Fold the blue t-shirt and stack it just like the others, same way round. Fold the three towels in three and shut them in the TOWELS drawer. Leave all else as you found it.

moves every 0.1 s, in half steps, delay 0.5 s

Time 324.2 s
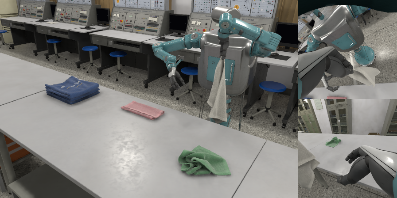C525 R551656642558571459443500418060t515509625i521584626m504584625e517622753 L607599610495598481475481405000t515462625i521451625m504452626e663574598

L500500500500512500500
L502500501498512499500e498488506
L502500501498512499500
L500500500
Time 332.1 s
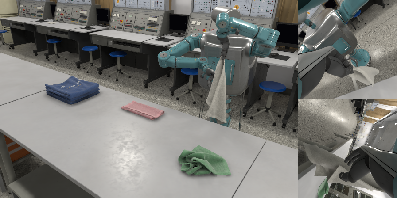C525 R604653631472545415594498467037t515521624i521573625m504573626e526628702 L607599610491598481458479412000t515462625i521451625m504452626e662570600

hold
hold
hold
hold
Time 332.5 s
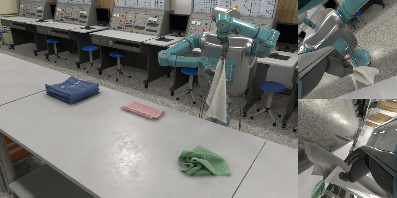C525 R605652631473542414596502471037t515521624i521573625m504573626e526625700 L607599610491598481458479412000t515462625i521451625m504452626e662570600

hold
R498502495
R497502490
R496504488
R494506485
R494510481
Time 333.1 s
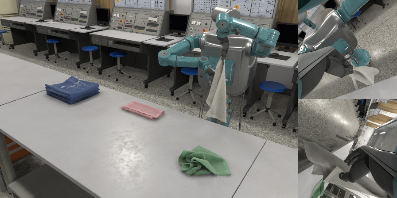C525 R605652631472542414595502470037t515521624i521573625m504573626e526625699 L607599610491598481458479412000t515462625i521451625m504452626e662570600

R491510476
R494510475
R493510477
R492510480
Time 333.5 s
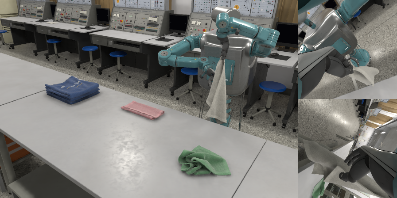C525 R604654628472542414595503470037t515521624i521573625m504573626e526625699 L607599610491598481458479412000t515462625i521451625m504452626e662570600

R493508483
R496506486
R498504489
hold
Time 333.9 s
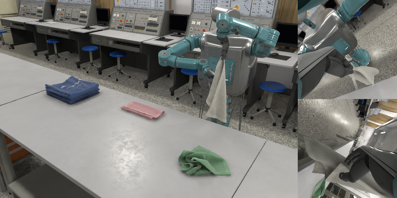C525 R603656623472542414595503470037t515521624i521573625m504573626e527625699 L607599610491598481458479412000t515462625i521451625m504452626e662570600

hold
hold
hold
hold
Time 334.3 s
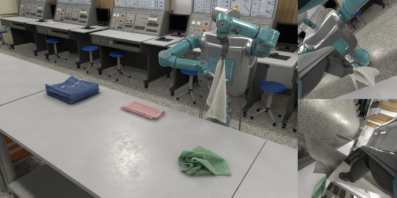C525 R601657620472542414595502470037t515521624i521573625m504573626e527625699 L607599610491598481458479412000t515462625i521451625m504452626e662570600

hold
hold
hold
hold
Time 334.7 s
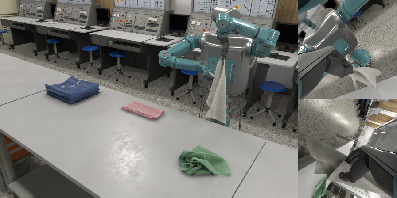C525 R601657620472542414595502470037t515521624i521573625m504573626e527625699 L607599610491598481458479412000t515462625i521451625m504452626e662570600

hold
hold
hold
hold
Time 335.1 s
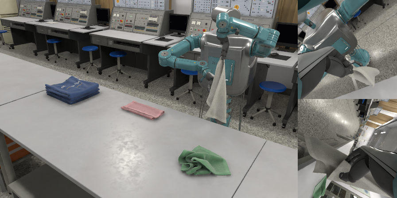C525 R601657620472542414595502470037t515521624i521573625m504573626e527625699 L607599610491598481458479412000t515462625i521451625m504452626e662570600

hold
hold
hold
hold
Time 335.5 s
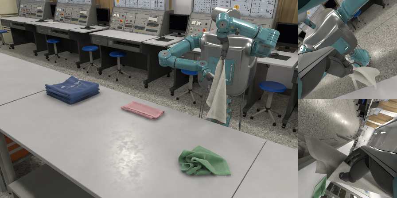C525 R601657620472542414595502470037t515521624i521573625m504573626e527625699 L607599610491598481458479412000t515462625i521451625m504452626e662570600

hold
hold
hold
hold
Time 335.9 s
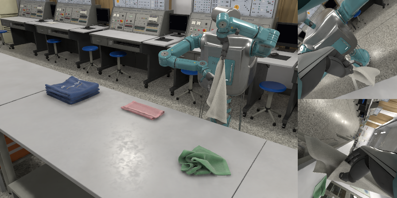C525 R601657620472542414595502470037t515521624i521573625m504573626e527625699 L607599610491598481458479412000t515462625i521451625m504452626e662570600

hold
Rt500505500i500495500m500495500
Rm500494500
Ri500495500m500494500
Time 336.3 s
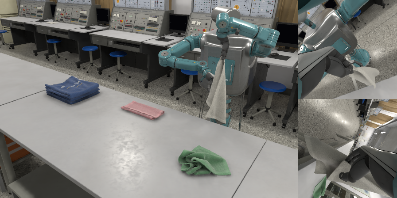C525 R601657620472542414595502470037t515521624i521573625m504573626e527625699 L607599610491598481458479412000t515462625i521451625m504452626e662570600

Rt500504500i500495500m500494500
Rt500503500i500495500m500494500
Rt500503500i500495500m500494500
Rt500504500i500495500m500494500
Rt500504500i500495500m500494500
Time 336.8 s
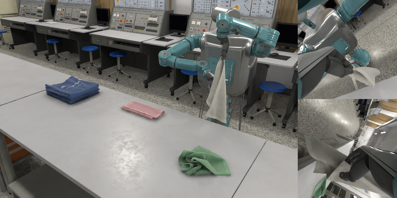C525 R601657620472542414595502470029t515525624i521569625m504568626e527625699 L607599610491598481458479412000t515462625i521451625m504452626e662570600

Rt500504500i500494500m500494499
Rt500504500i500494500m500494499
Rt500504500i500494500m500494500
Rt500504500i500494500
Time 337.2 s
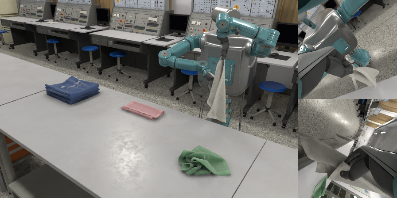C525 R601657620472542414595502470019t515528624i521563626m504561626e527625699 L607599610491598481458479412000t515462625i521451625m504452626e662570600

Rt500504500i500494499m500495500
Rt500505500i500493499m500495500
Rt500506500i500494499
Rt500505499i500496499m500497499
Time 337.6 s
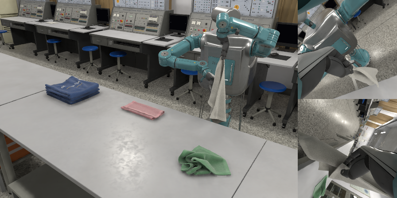C525 R601657620472542414595502470007t515533624i521557626m504554625e527625699 L607599610491598481458479412000t515462625i521451625m504452626e662570600

Rt502521493i498487495m501491496
Rt504534485i497479490m501487492
Rt505539481i497475487m501485491
hold
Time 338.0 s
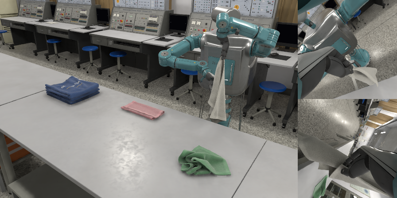C525 R601657620472542414595502470002t515534625i521552626m504550627e527625699 L607599610491598481458479412000t515462625i521451625m504452626e662570600

hold
hold
Rm500484491
hold
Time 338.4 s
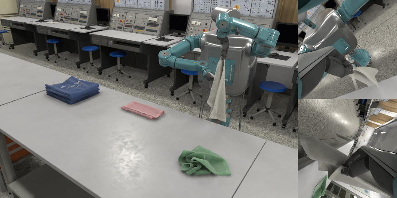C525 R601657620472542414595502470001t515534625i521550626m506550627e527625699 L607599610491598481458479412000t515462625i521451625m504452626e662570600

hold
hold
hold
Re503520510
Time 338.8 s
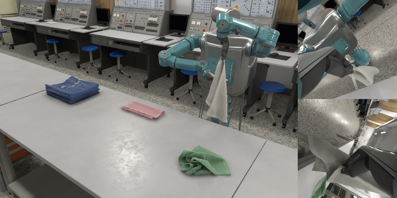C525 R601657620472542414595502470000t515535625i521550626m505550627e527625699 L607599610491598481458479412000t515462625i521451625m504452626e662570600

Re506542519
Re510554525
Re514556526
Re518556527
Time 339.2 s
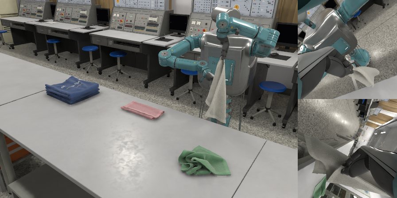C525 R601657620472542414595502470000t515535625i521550626m505550627e527625699 L607599610491598481458479412000t515462625i521451625m504452626e662570600

R495500502502498501500e509534522
R489498507504496501500 L500502500501502503500
R484494509505494504500
R484494509507494504500 L500502500501502503500
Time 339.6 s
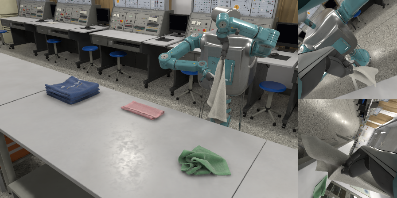C525 R601657620472542414595502470000t515535625i521550626m505550627e529635703 L607599610491598481458479412000t515462625i521451625m504452626e662570600

R482494509507492504500 L500502500501502503500
R480492510509492505500 L500504500499504502500
R479492512509492505500 L500504500499504504500
R476492513509492505500 L502502501501502504500
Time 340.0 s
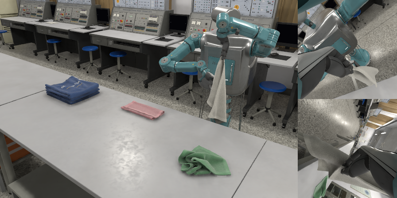C525 R600657621473544414596504472000t515535625i521550626m505550627e528637707 L607599610490598482457479412000t515462625i521451625m504452626e663570600

R476488515511490506500 L503502499501502503500
R474488514512488508500 L501504498501504503500
R471488516512488508500 L500506500501504504500
R469488517514488507500 L500504500502504505500
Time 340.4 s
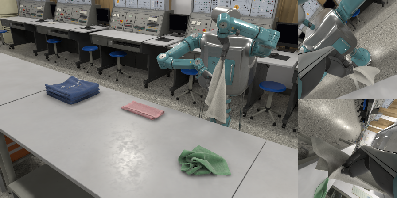C525 R596655623477547415597509478000t515535625i521550626m504550627e524629708 L607600610488598482456479413000t515462625i521451625m504452626e663571599

R469484517516486510500 L500504500502504505500
R466482518516486510500 L501506498501504504500
R466480520516484510500 L503506499501506504500
R464478519518484510500 L503506499500506506500
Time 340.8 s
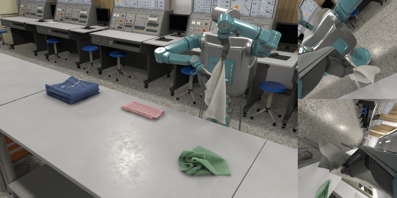C525 R591653626481553417598515487000t515535625i521550626m504550627e519617711 L607601610485597483455478414000t515462625i521451625m504452626e665572598

R464476519519484511500 L501506498502506507500
R466474518519484511500 L501506498502506507500
R466470518519482511500e503460510 L500506500502504505500
R468466519519480511500 L500508500501506504500
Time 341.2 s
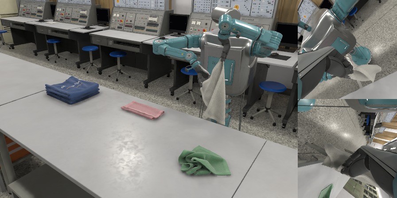C525 R583650631486561422597523500000t516535625i521550626m504550627e515602715 L607602610481597485452477415000t515461625i521451625m504452626e666573597

R468464519519480511500 L501508498500506506500
R471464516519482513500 L501508498502506507500
R472462514519482513500 L501506498502506507500
R475460512519482511500 L503506499502506507500
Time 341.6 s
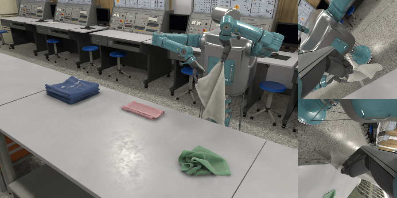C525 R576644635489570429594530516000t516535625i521551626m504550627e515591718 L607603610476596487450476417000t515461625i521451625m504452626e668574596

R477460511519482511500 L503506499502504507500
R480460508519482513500 L501506498501504504500
R483460507517484512500 L501506498501506504500
R485460507516486510500e518466479 L500506500502506505500
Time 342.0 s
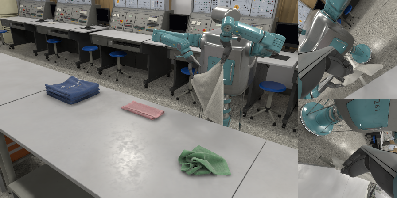C525 R569637639492578438588535533000t516535625i521551626m504550627e516586718 L607605609470595489448474419000t515461625i521451625m504452626e670576595

R487464506516486510500 L500506500502504507500e510504497
R489466502516486510500 L501506498501504504500
R491466501514486509500 L503504499501504504500
R494470500512488508500 L502506501501504504500
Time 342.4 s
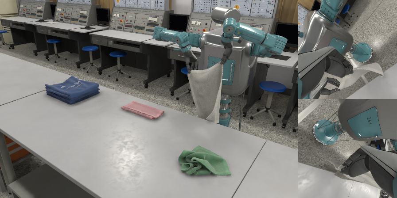C525 R565629641493585447580536547000t517535625i521551626m504550627e518581714 L607606609467594490446473420000t515461625i521451625m504452626e671578594

R496472501510490508500 L500504500501504504500
R496474501510490508500 L501504498501504503500
R496476499511492506500 L501504498501504503500
R496478499509492505500
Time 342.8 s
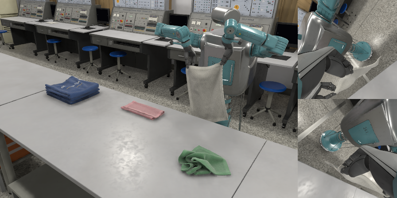C525 R562621643493590457571535561000t517536625i521551626m504549627e522576709 L607607609462592493445471422000t515461625i521451625m504452626e673579594

R498480499509492505500 L500502500501502504500
R500480500507492504500e519476488 L500502500
R500482500507494504500 L501504498499502502500
R498482499506494506500 L500504500499502502500
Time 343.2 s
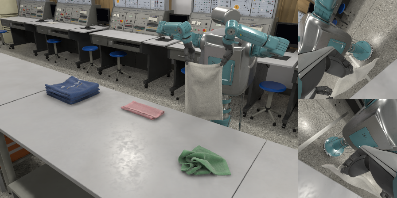C525 R561615643491593464565533569000t517536625i521551626m505549627e526572704 L607608609460591494443470423000t515461625i521451625m504452626e674580593

R498488499 L500502500
R501494498502498501500
hold
hold
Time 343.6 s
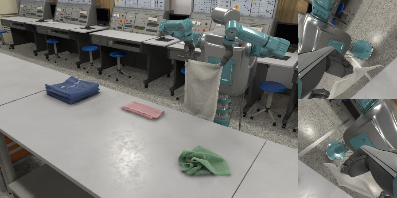C525 R561611643490594468560531574000t517536625i521552626m505549627e529568702 L607609609458591495443469424000t515461625i521451625m504452626e675580593

hold
hold
hold
hold
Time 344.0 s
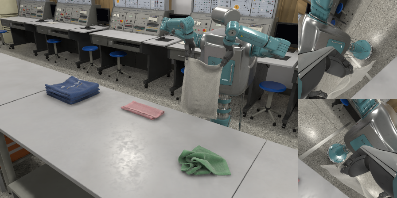C525 R561609643489595470558530576000t517536625i521552626m505549627e531568700 L607609609457590495443469424000t515461625i521451625m504452626e675581593

hold
hold
hold
hold
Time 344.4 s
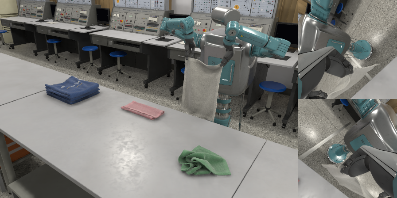C525 R561609643489595470558530576000t517536625i521552626m505549627e531568700 L607609609457590495443469424000t515461625i521451625m504452626e675581593

hold
hold
hold
hold
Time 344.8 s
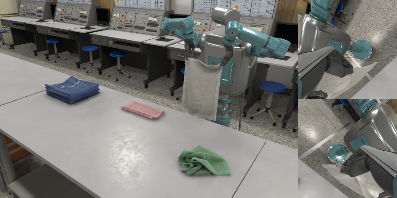C525 R561609643489595470558530576000t517536625i521552626m505549627e531568700 L607609609457590495443469424000t515461625i521451625m504452626e675581593

hold
hold
hold
hold
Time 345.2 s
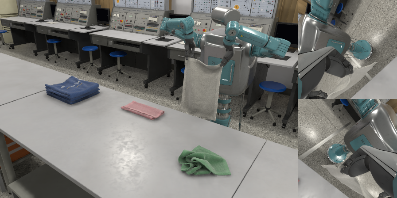C525 R561609643489595470558530576000t517536625i521552626m505549627e531568700 L607609609457590495443469424000t515461625i521451625m504452626e675581593

hold
hold
hold
hold
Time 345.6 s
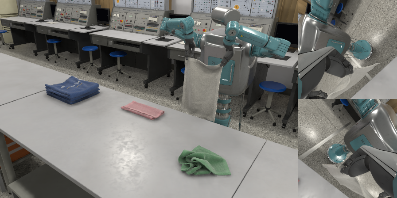C525 R561609643489595470558530576000t517536625i521552626m505549627e531568700 L607609609457590495443469424000t515461625i521451625m504452626e675581593

hold
hold
hold
hold
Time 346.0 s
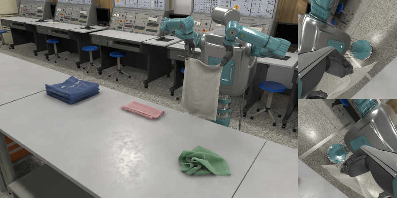C525 R561609643489595470558530576000t517536625i521552626m505549627e531568700 L607609609457590495443469424000t515461625i521451625m504452626e675581593

R498510499499500502500 L500510500
R498518499 L501518498
R499524497497500501500 L501524496499500502500
R499526496 L501526496
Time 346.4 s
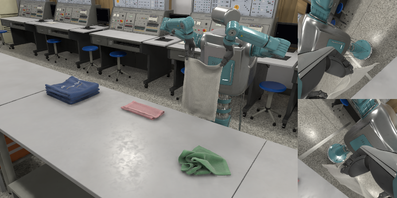C525 R561609643489595470558530576000t517536625i521552626m505549627e531568700 L607609609457590495443469424000t515461625i521451625m504452626e675581593

R499528496497500501500 L501528496497502501500
R499530496e496506499 L500530494497502501500e506508494
R498534495497500503500 L498534493497500501500e511508498
R496538492 L499538491497500501500
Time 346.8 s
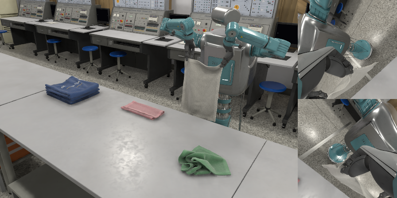C525 R561612643488595470557531576000t517536625i521552626m505549627e530569700 L607612609457590495443469424000t515461625i521451625m504452626e676583592

R493544489497498503500 L498544489497500503500
R492546487497498503500 L494546485497500503500
R492548487497500503500 L493548485497500503500
R491550484495500502500 L491550484495500502500
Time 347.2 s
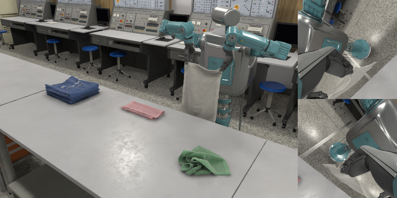C525 R560618642487594468557533575000t517536625i521551626m505549627e529571700 L607618607456590494443467425000t515461625i521451625m504452626e678585591

R486554480495500502500e497522490 L488554479495500502500
R483556475495500502500e500520487 L485558476495500502500
R479558469494500504500e503524484 L481558470494500504500e496514499
R476558466494500504500e505528480 L476558464494500504500e485522499
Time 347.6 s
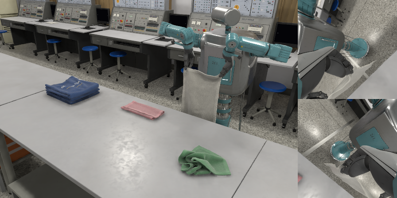C525 R559629639485593466556537574000t517536625i521551626m505549627e527576699 L605629604454588492444464426000t515461625i521451625m504452626e679590590

R473554463494500504500 L473554461494500504500e483528500
R472550459494500504500 L471552460494500504500e478526501
R472542459494500504500 L472542459494500504500
R472532459494500504500 L472534459494500504500
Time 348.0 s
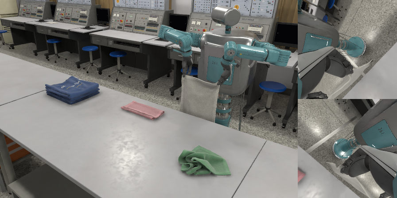C525 R555641634483591463555540573000t517536625i521551626m505549627e527581696 L602641599452587489445460427000t515461625i521451625m504452626e678595590

R471526460494500504500 L472526459494498504500
R471524460494500504500 L471522460
R471518460 L473520461495500502500
R473516461495500502500 L473518463494500504500
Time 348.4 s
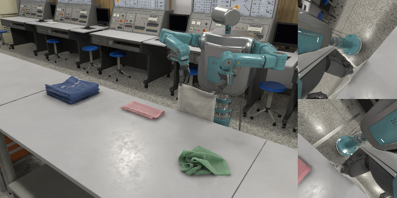C525 R549652625480589459554545572000t517536625i521551626m505549627e529587691 L596651590450585485446456429000t515461625i521451625m504452626e673600590

R476512464495500502500 L474512464
R477510469497500503500e522508478 L478510467497500503500
R479508469497500503500e524504479 L478508471495500502500
R480506472497500503500 L480506472
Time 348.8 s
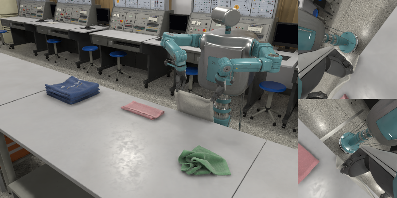C525 R543657617478587457553548570000t517536625i521551626m505549627e533592686 L590657582448584483447453430000t515461625i521451625m504452626e667603592

R483506475497500503500 L481504475497500501500
R484504478 L484504478497500503500
R486502480497500501500 L486502480
R487500483 L487500483497500501500
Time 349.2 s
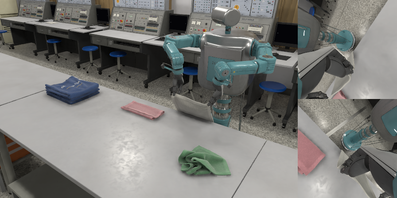C525 R538659609477586454552551569000t517536625i521551626m505549627e537594681 L585659574446582481448450431000t515461625i521451625m504452626e660604593

R491500489 L491500490
R498500495499500502500 L497500497
hold
hold
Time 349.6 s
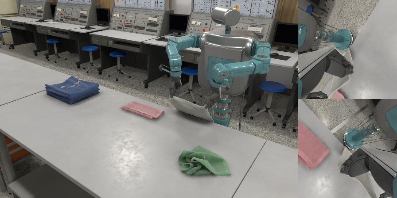C525 R534660605476585453551552568000t517535625i521551626m505549627e542597677 L582660570445581479449448432000t515461625i521451625m504452626e655605596

hold
hold
hold
R498498499
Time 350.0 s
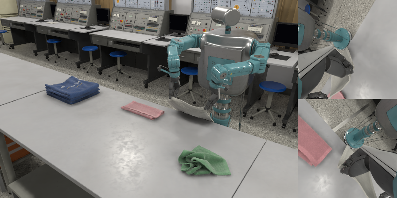C525 R533660603475585453551553568000t517535625i521551626m505549627e544598675 L580660568445581479449447432000t515461625i521451625m504452626e653605597

hold
hold
hold
B504500500
